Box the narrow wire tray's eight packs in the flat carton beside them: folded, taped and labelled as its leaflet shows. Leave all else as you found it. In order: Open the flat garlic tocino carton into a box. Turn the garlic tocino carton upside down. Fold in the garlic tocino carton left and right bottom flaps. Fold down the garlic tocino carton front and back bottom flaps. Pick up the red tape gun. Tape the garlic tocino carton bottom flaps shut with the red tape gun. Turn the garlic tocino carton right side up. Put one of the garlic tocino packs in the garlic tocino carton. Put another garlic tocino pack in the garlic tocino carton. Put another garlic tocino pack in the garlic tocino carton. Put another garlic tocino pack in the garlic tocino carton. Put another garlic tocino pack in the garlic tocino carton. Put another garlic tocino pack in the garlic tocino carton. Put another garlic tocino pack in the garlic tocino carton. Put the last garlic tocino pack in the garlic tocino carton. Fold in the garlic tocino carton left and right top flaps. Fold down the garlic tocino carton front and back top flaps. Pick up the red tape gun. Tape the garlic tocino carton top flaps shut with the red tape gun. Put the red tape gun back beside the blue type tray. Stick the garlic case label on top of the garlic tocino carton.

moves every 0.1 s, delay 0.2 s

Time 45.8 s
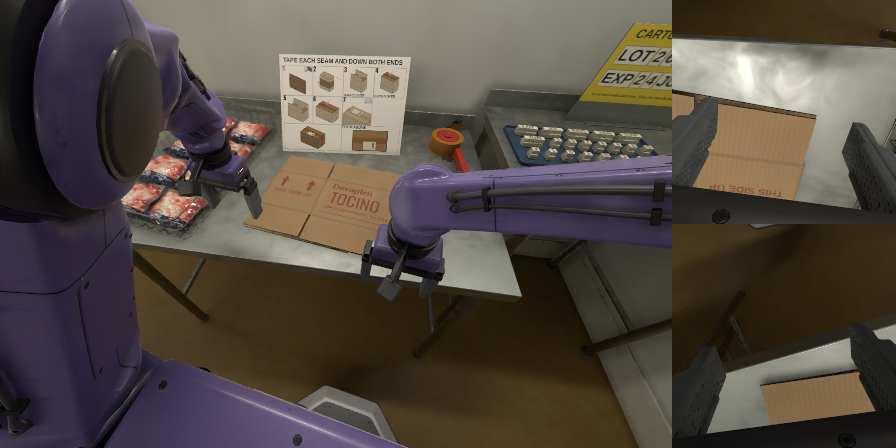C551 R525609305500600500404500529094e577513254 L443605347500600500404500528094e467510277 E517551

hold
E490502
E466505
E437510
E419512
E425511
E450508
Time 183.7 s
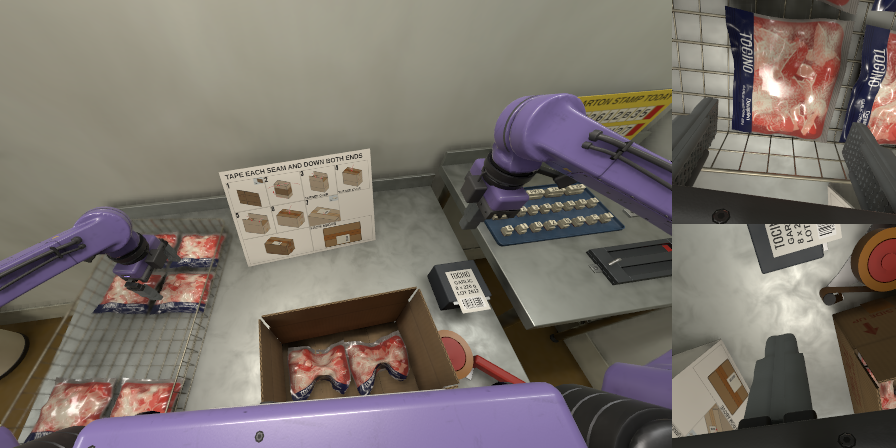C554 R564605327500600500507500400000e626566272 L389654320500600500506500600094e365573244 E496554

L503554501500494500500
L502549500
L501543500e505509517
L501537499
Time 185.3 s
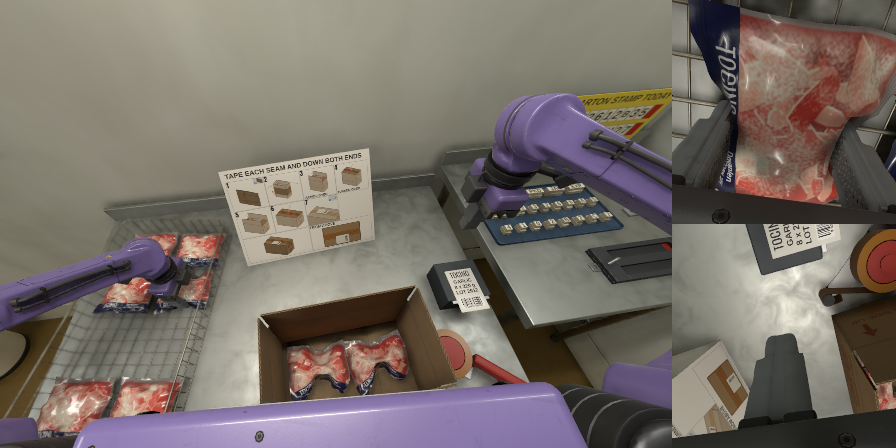C554 R564605327500600500507500400000e625566273 L390681321500600501499499600072e367577257 E496554

L498511499499500499492
hold
L498511498499500499492
hold
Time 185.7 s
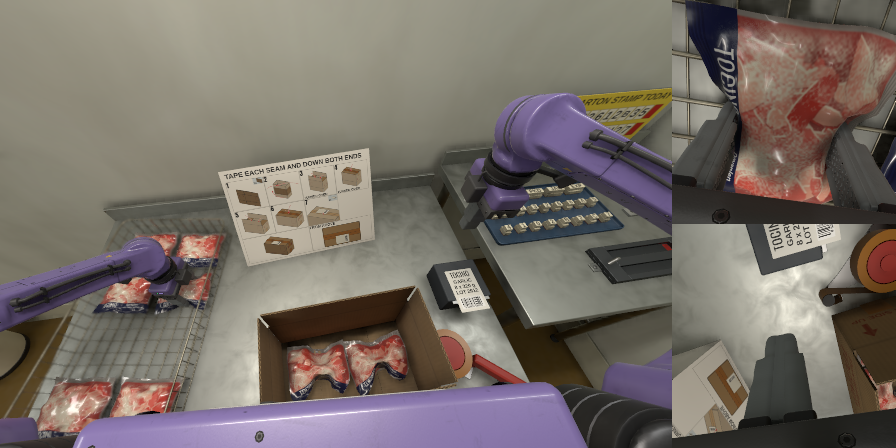C554 R564605327500600500507500400000e625566273 L390681321500600501499499600064e367577257 E496554

L498510498499500500492
hold
L498509498498500500492
L498508498
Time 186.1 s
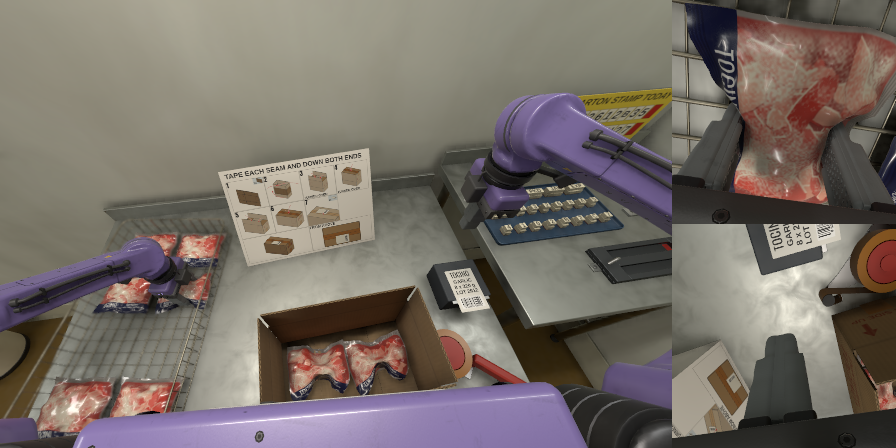C554 R564605327500600500507500400000e625566273 L390681321500600501499499600058e367577257 E496554

L498507498
L498504498498500500492
L498501497498500500492
L498493497
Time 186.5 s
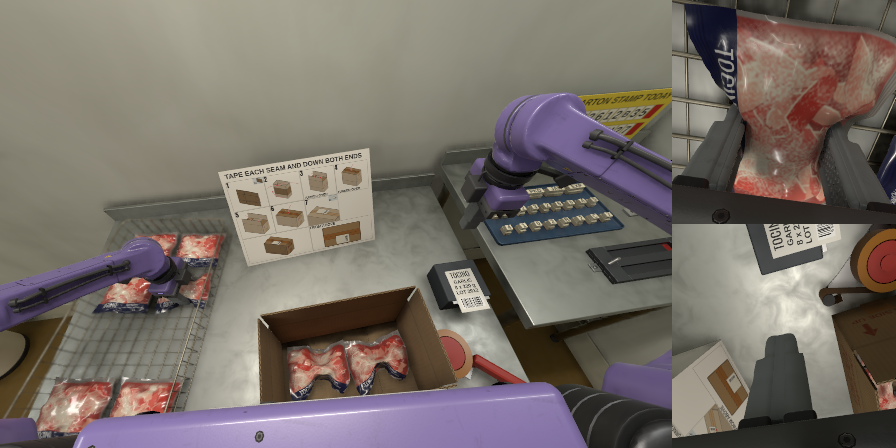C554 R564605327500600500507500400000e625566273 L390681321500600501499499600053e367577257 E496554

L499481498
L499462499499500500492
L500443500
L501430500500500500500
